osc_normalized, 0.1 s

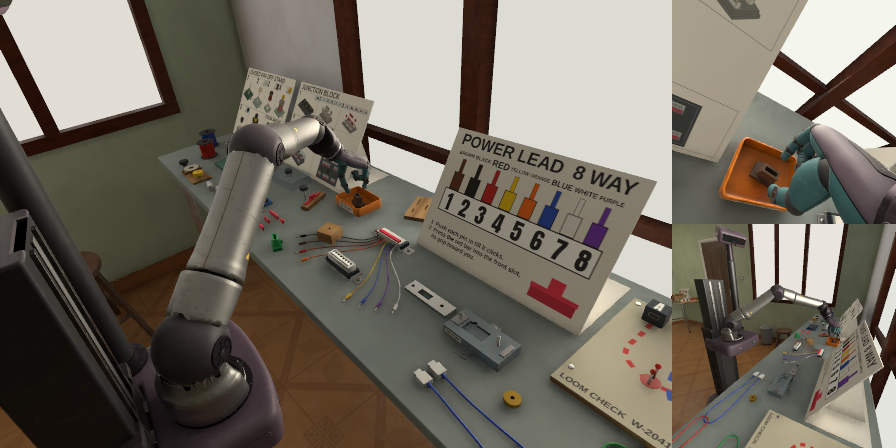R 634 432 68, 0 0 -100, 98 -19 0, 23, tips 15 20 124, 15 73 126, 7 43 69, -10 41 60, -21 39 55. Base. Camera 70 -522 650, 38 75 -53, 85 -51 -12

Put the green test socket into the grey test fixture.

[-0.133, -0.010, 0.036, 0.001, 0.000, -0.015, 0.52, 0.000, 0.000, 0.000, 0.000, 0.000, 0.000, 0.000, -0.001, 0.008, 0.001, 0.004, 0.008, 0.000, 0.000, 0.000, 0.000, 0.000, 0.000]
